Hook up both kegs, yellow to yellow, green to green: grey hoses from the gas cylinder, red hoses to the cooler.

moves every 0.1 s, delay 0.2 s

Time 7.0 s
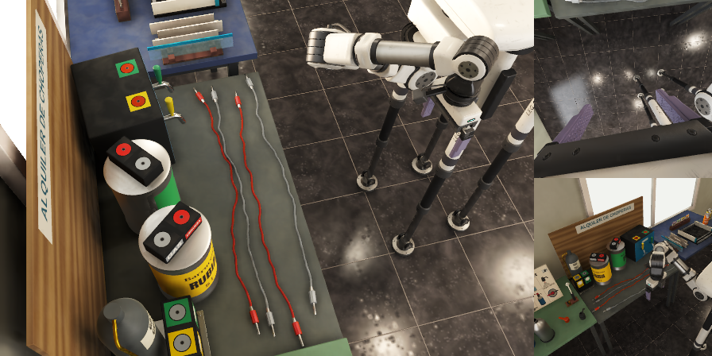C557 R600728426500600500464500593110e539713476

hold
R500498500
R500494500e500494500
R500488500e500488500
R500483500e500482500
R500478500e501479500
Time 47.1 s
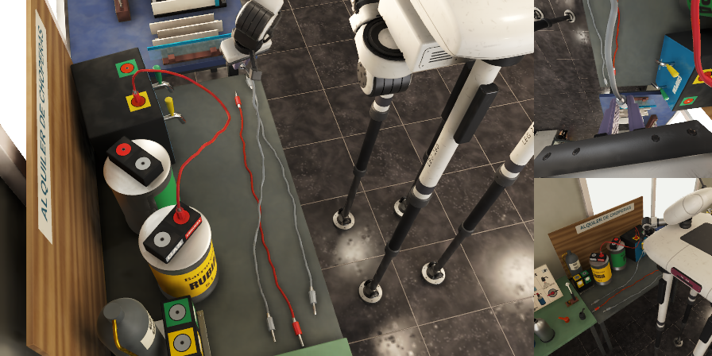C557 R487735485482592534412500453015e545680541

R487468454491495497500
R483470453490495497500e463496475
R480473452490494497500e461501474
R478475452491494497500e464498471
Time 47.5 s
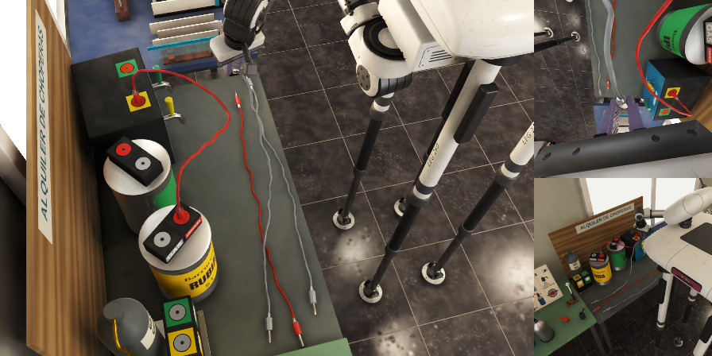C557 R483719466484596521416498446015e531676533

R476477453492494497500
R475479453491494497500
R474480452491494498500
R473482452491494497500
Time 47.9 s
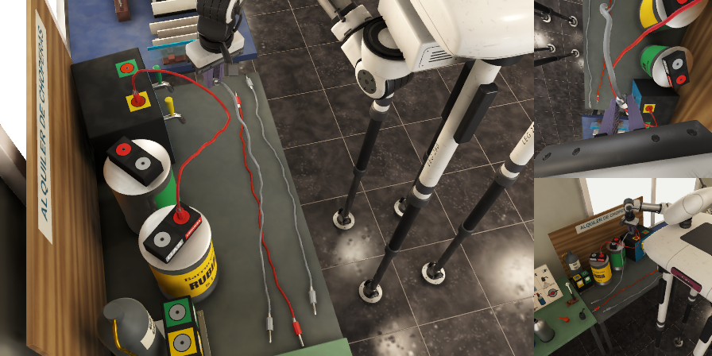C557 R473708445488599507421495439015e515675520

R473484451491494496500
R474486451490494495500
R475489450490494494500
R475493449489494493500
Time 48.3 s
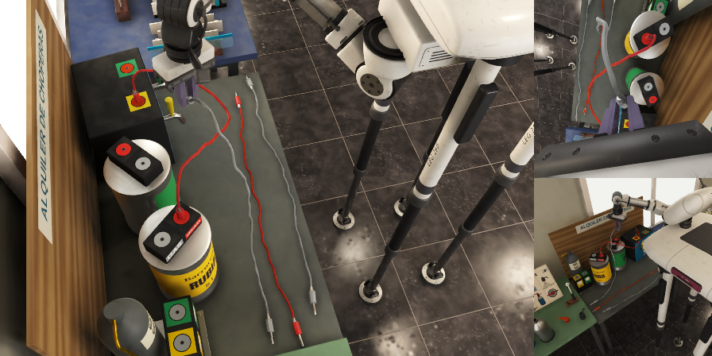C557 R462700424494600493426491433015e503674503

R477499447489494491500
R481507448488495488500
R485518450488496485500
R491530455488496483500
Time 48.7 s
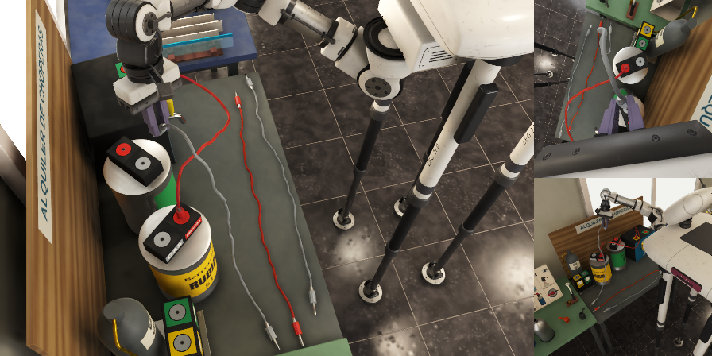C557 R451697402507597478431489428015e493677482

R497540462489498482500
R501545470490499482500
R503548475492500484500
R503547479493500487500
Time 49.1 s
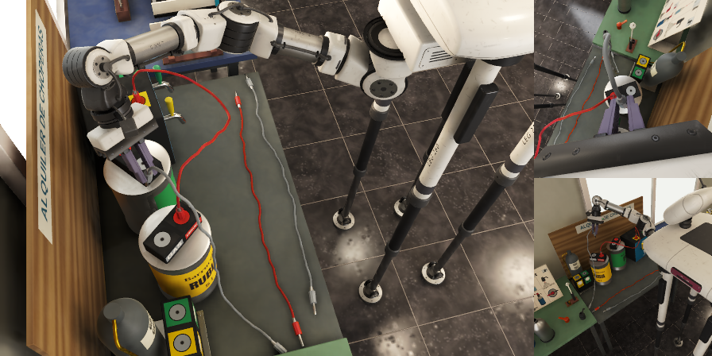C557 R447709382532587463433493426015e485690465

R502542485495500491500
R500535491497501494500
R500527496
R500518498499500499500
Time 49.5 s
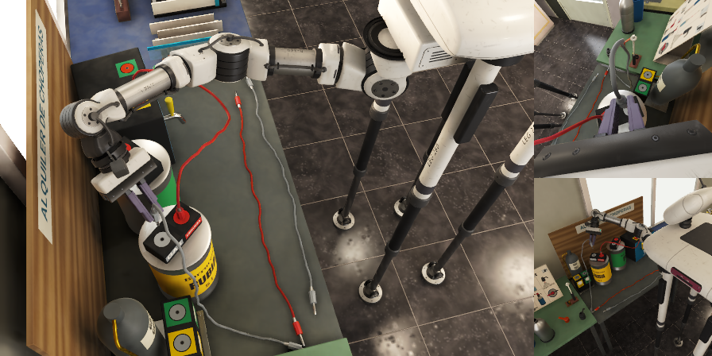C557 R448729373548575455433499426015e482706461

hold
hold
hold
hold
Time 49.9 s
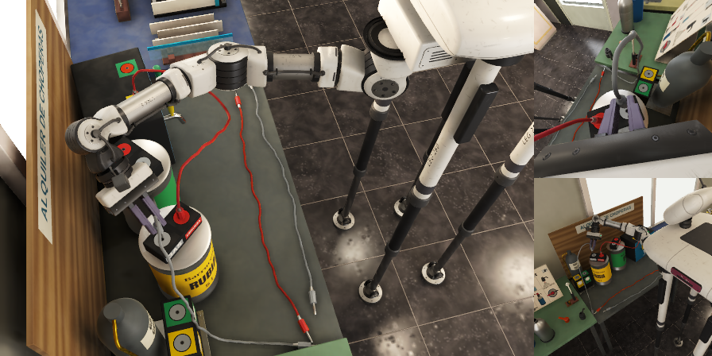C557 R448737372550573453432500426015e482712461

R499505502
R498509503501500500500
R498510503
R498508502
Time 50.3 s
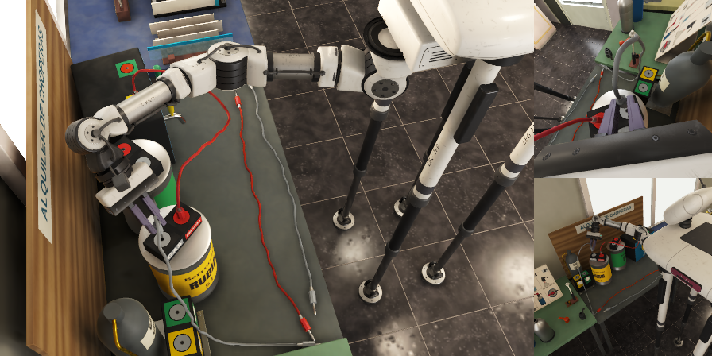C557 R448738372550573453432500426015e482712461

R499507501
R500506500
R500507500
R500507500
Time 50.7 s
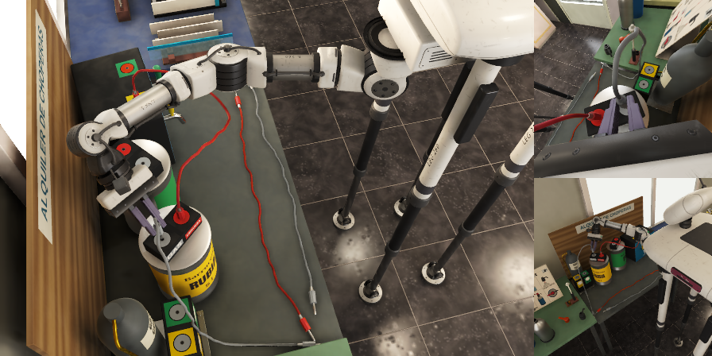C557 R448741373550573454432500426015e482713462

hold
hold
hold
R500507501
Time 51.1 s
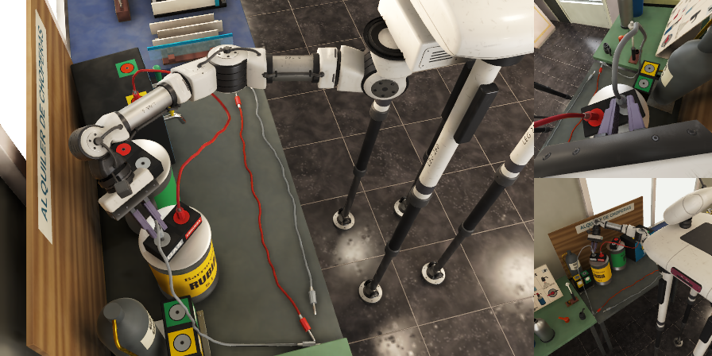C557 R448744373550573454432500427015e482715462

R500514501
R500519501501500501500
R500521501503500502500
R500525501504500502500
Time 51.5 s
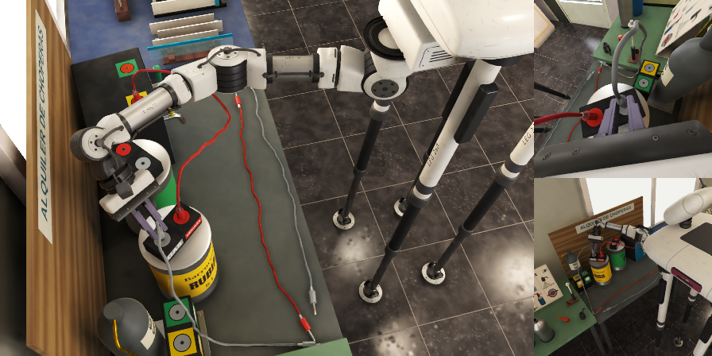C557 R448746373550573453432500427015e482716463

R500525501504499502500
R500520501
R500518501
R500507501503500499500
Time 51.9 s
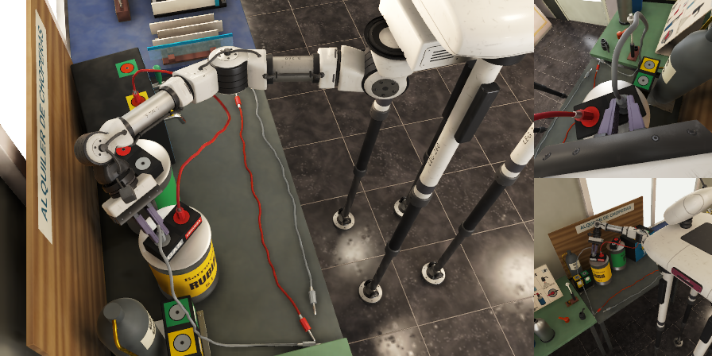C557 R448750373549574453432498427015e482718463

R500497501501500498500
R501494501
R501494501
hold
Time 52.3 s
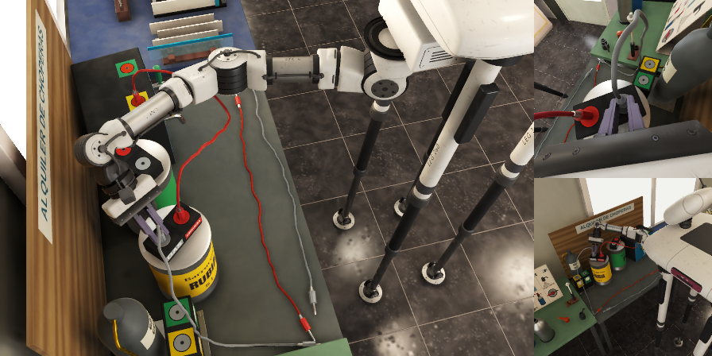C557 R448750373550574454432500427015e482718463

hold
R500494501499499499515
hold
R501494501500500499500
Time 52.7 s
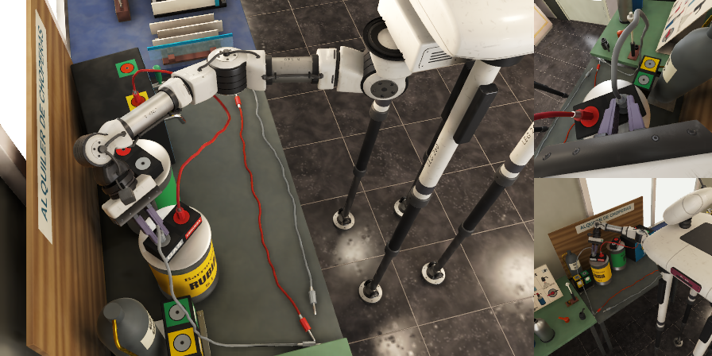C557 R448750373549574454432500427015e482717463

hold
hold
hold
R497498503
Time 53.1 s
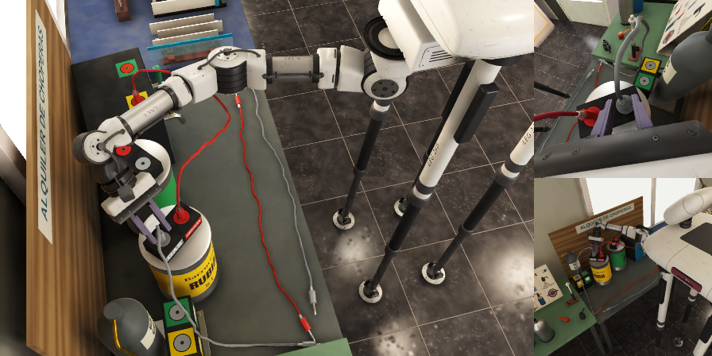C557 R448748373550574454432500426030e482717463

R492490509500499501500
R489477514500497503500
R490463518500494507500
R497453520499490512500
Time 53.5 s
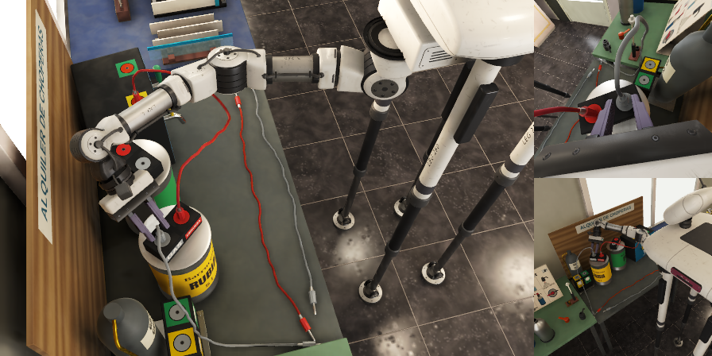C557 R446747375550574455433500426030e482716463

R507449518499486516500
R519451514498483520500
R529455510496481523500
R538467506495476525500
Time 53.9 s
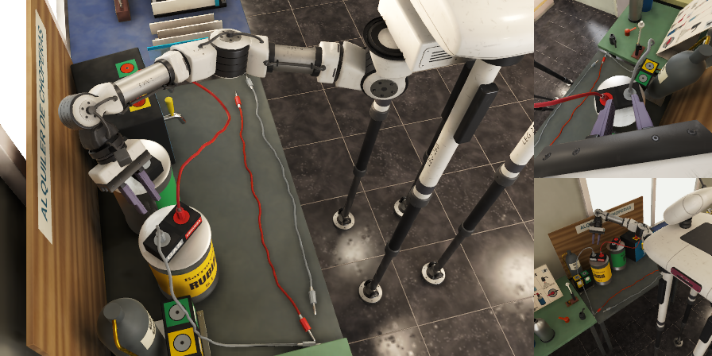C557 R445728383543581460445489417030e482704466

R547486503495471526500
R551507499496469524500
R549523497497469521500
R545535495497471518500e499520515
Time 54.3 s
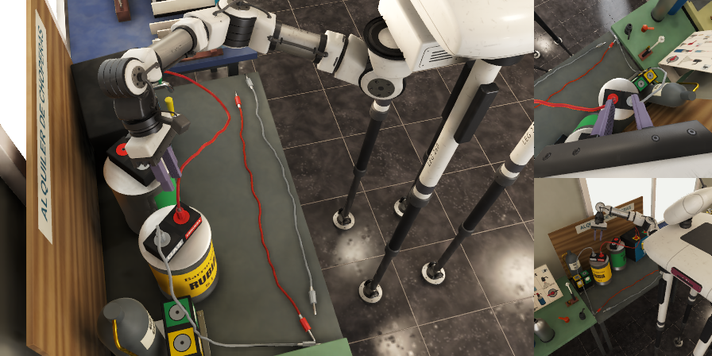C557 R461714386523591466485469406030e486694479

R542541494497473516500e497525509
R539544494497474514500
R537546494497474514500
R536547493496474514500
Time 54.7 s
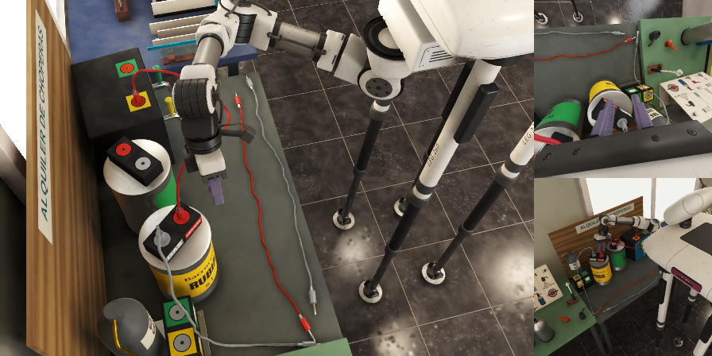C557 R481727384509595469535468412030e486701486

R534548492494474513500
R532549492492474512500
R531549492491473512500
R529550490489471512500
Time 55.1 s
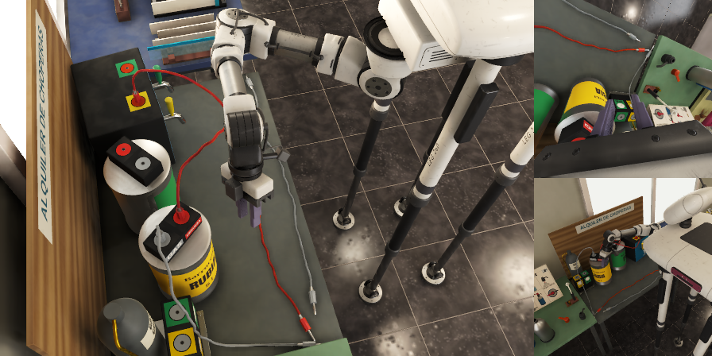C557 R496747380502594465572474435030e485712488

R527551489488469511500
R523553487486468510500
R519554485485467509500
R516554484484467507500
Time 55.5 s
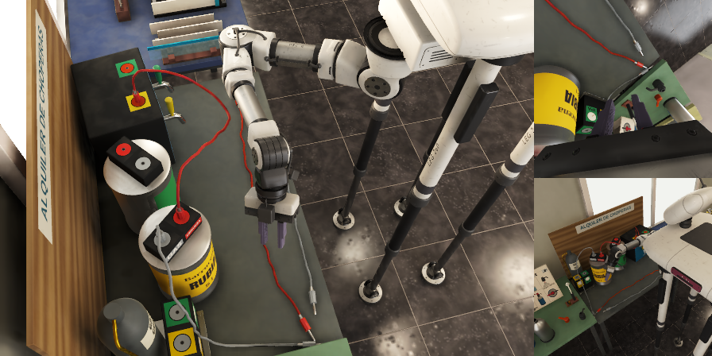C557 R509769376504587452596483476030e487728491

R514553482484469505500
R513549480486473503500
R512542479489479502500
R511533480493487501500
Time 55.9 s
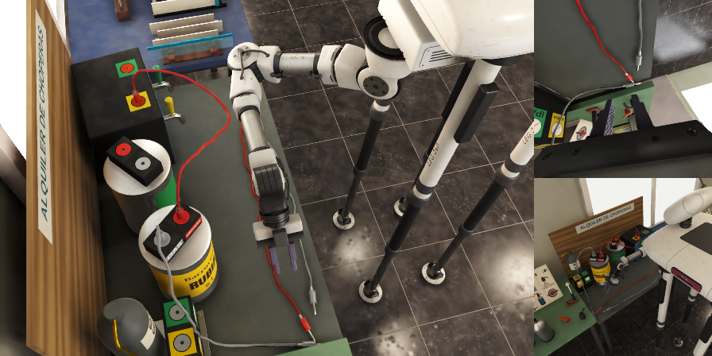C557 R517792368522575438596494526030e493746494

R510524483496493500500
R507515489499497500500
R502506495500499500500
hold
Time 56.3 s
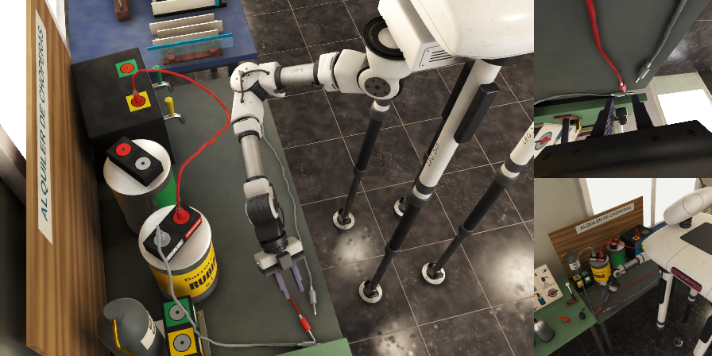C557 R522807360535568436588500548030e494755486

hold
R500500500
R503502494
R509506483
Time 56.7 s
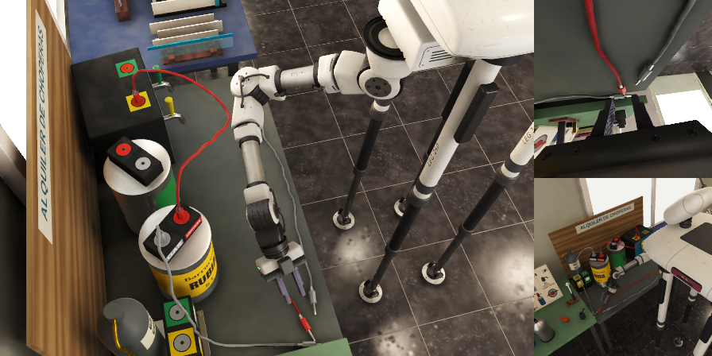C557 R523809358536568436587500549030e494756485

R512511475
R514514471
R512517476
R508520485
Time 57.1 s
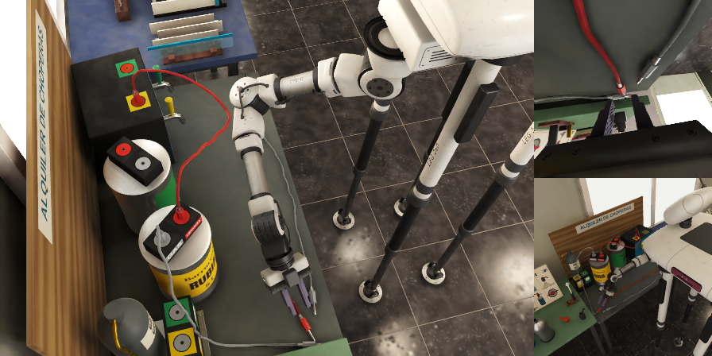C557 R527812351536568436587500549030e494759478

R504520493
R501516497
R500510499
hold
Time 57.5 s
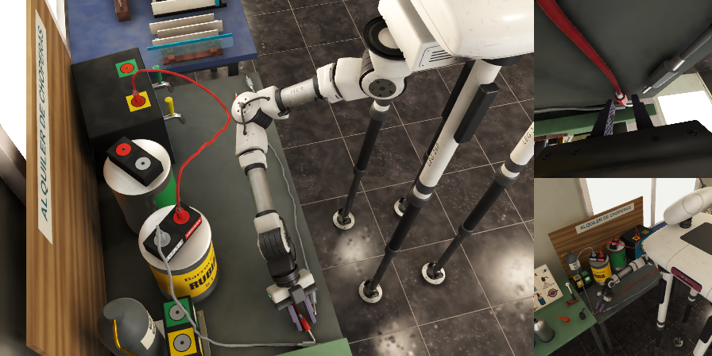C557 R530820345536568436587499549030e495763470

R500504501
hold
hold
R500504500501500500470
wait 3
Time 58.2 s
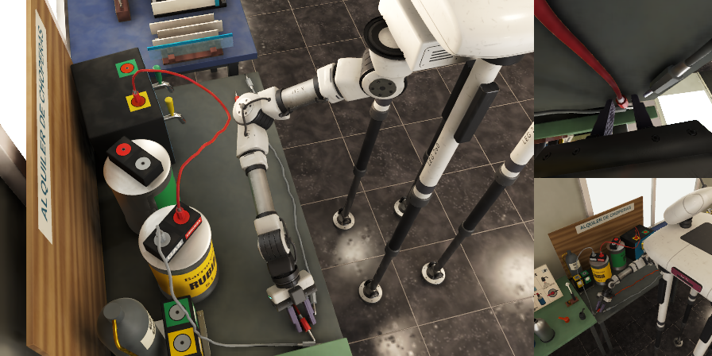C557 R530821344536568436587500548030e496764470

hold
hold
R501498501
R502488502e498498502
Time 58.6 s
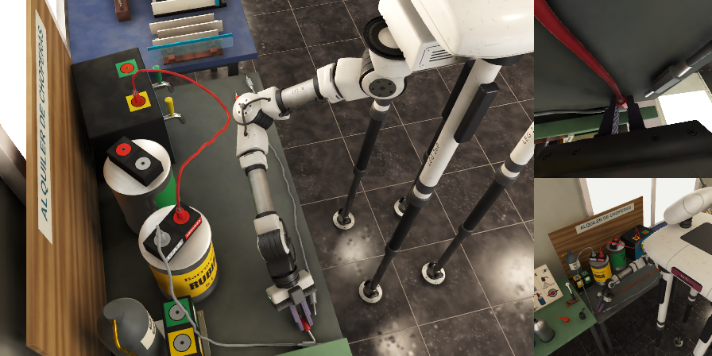C557 R530821344536568435588500548015e496764470

R500474503500501501500
R498464506
R496457509500502500500
R494451513500504500500
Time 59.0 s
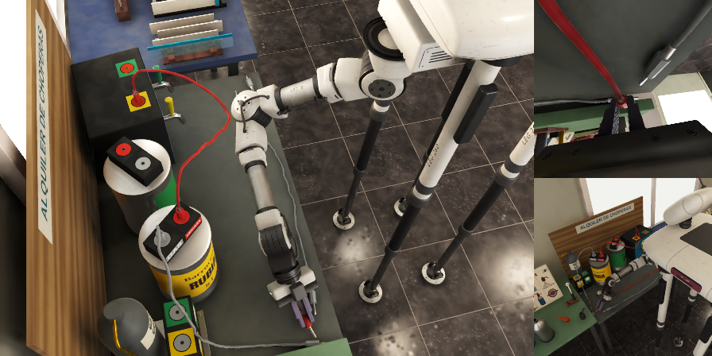C557 R530814345534568436588501548015e495763471

R492448517499505501500
R490448520499505501500
R488449521500506500500
R487449522500506501500
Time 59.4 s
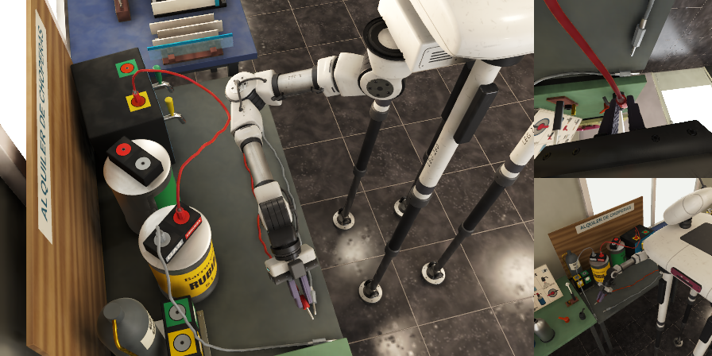C557 R527792352530568433591502542015e491754478

R487450523500506501500
R486451523500506501500
R484451523500506501500
R482452524501505502500
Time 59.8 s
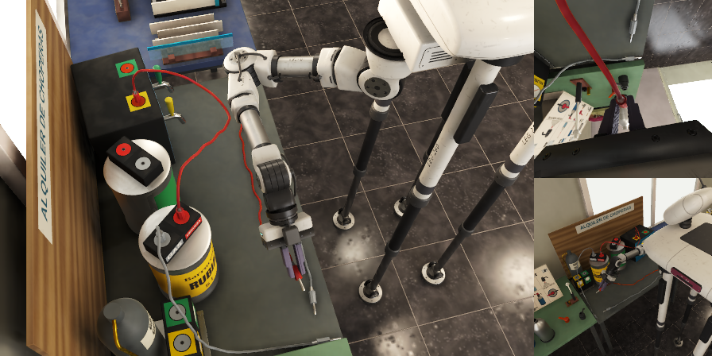C557 R521770362522568431594503533015e489743489

R480453524503504503500e502472518
R478454523504504503500e502470515
R475455522506503503500
R473456522507501503500
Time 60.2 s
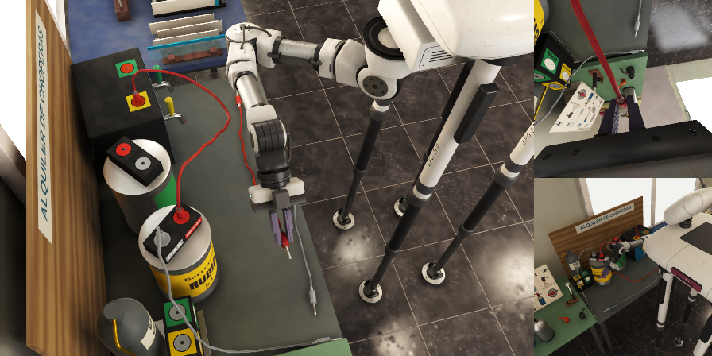C557 R513749372514571431596506526015e490731498

R470457522508500503500
R468459522510499504500
R465461521512498505500
R463462521513497506500
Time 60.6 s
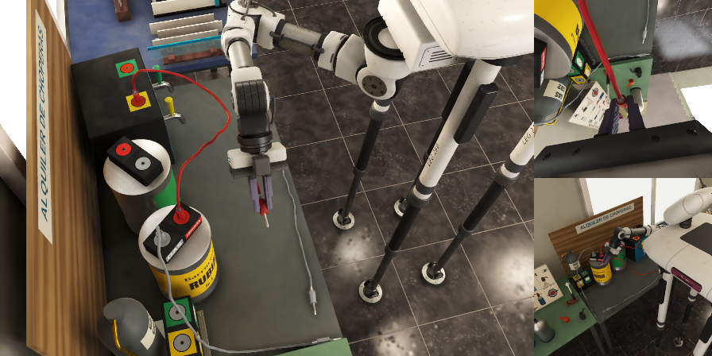C557 R500731383510579439596508525015e491716503

R461463520514497506500
R459465520515496507500
R457468520516495508500
R454471521518495509500
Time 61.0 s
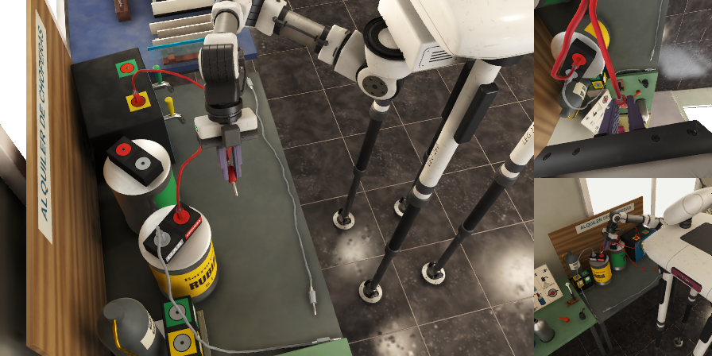C557 R484714392505590456594510531015e491700500

R451476524519495509500
R448481526521496510500
R446489528523497512500
R446499530525498512500
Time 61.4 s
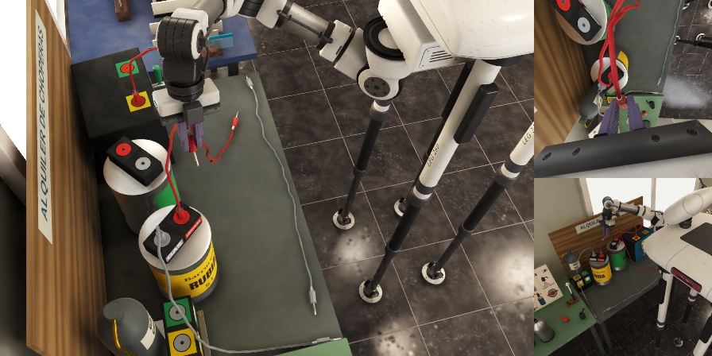C557 R464702402497598481590511542015e492684491

R447510532525499512500
R450521532525500511500
R454530530525500510500
R459536528523500509500
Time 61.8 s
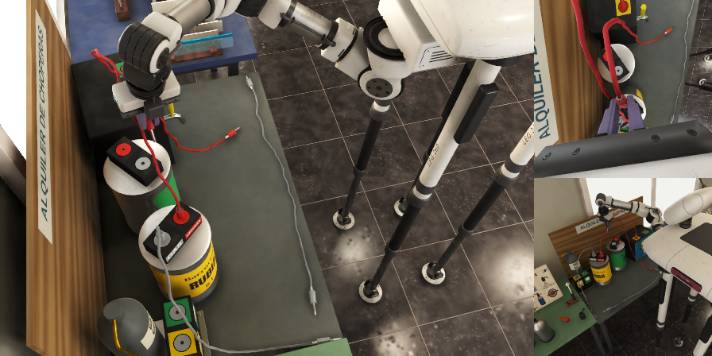C557 R442703415482597516587508548015e494675481

R463540526521501509500
R466543524520501508500
R471543520517500507500
R478542515512499505500
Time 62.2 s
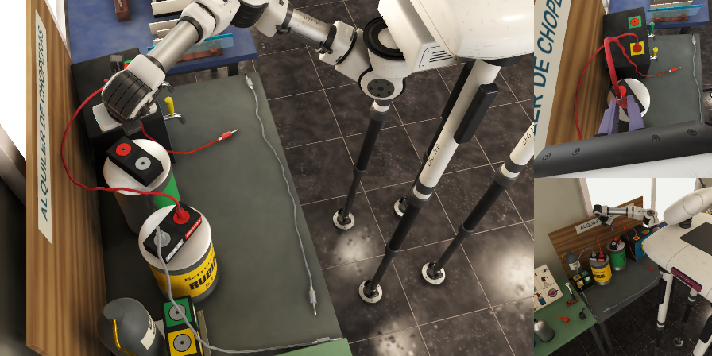C557 R426718427472584546587503549015e492677475

R486536509508499503500
R493528504504500502500
R497518502
hold
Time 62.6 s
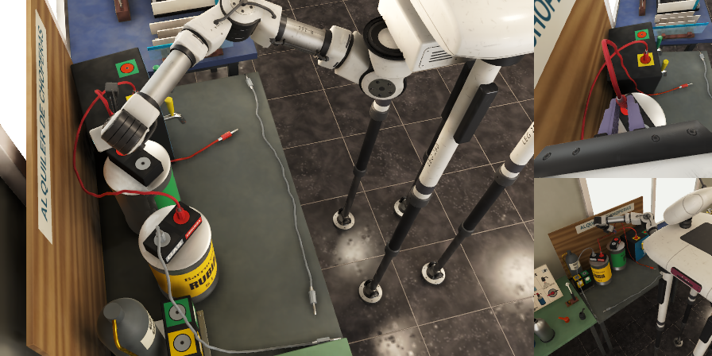C557 R418734432467574559587499549015e488684472

hold
hold
R500500499501499500500
hold
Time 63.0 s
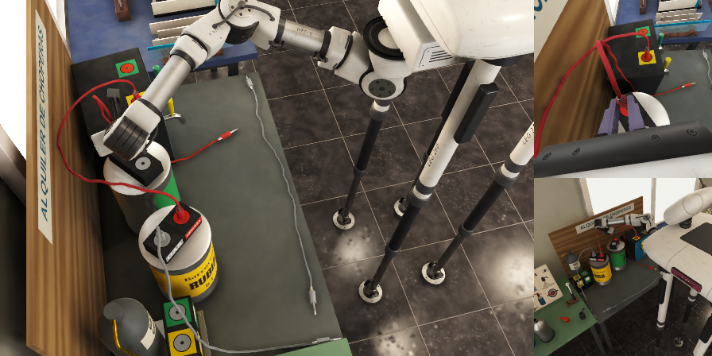C557 R418737432466573559587500549015e487686472

hold
R500505501
R500509502
R500510502
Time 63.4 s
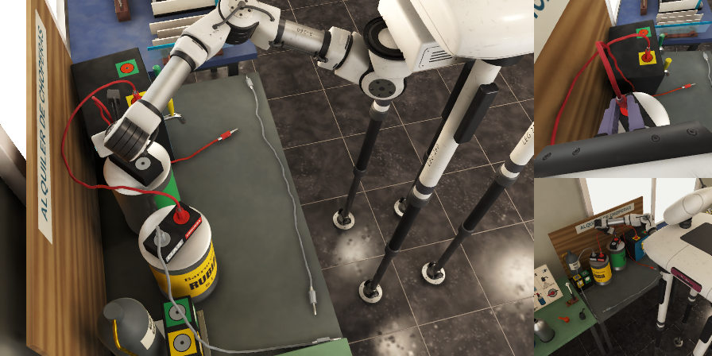C557 R418737432466573560587500550015e487686472

R500509501500501499500
R500508500
R500507500500500500500
R500507500
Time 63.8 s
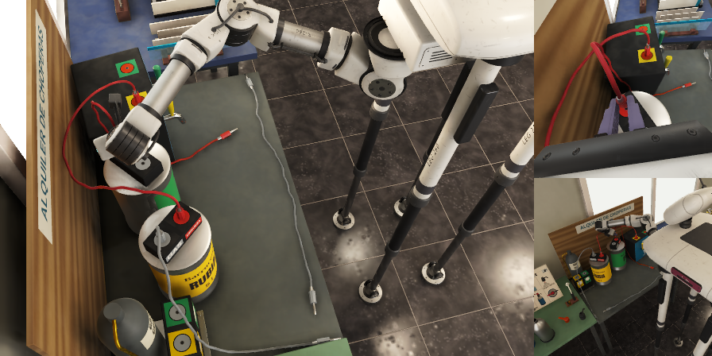C557 R418742433467573560587499549015e487688472

R500506500
R500505501
hold
hold
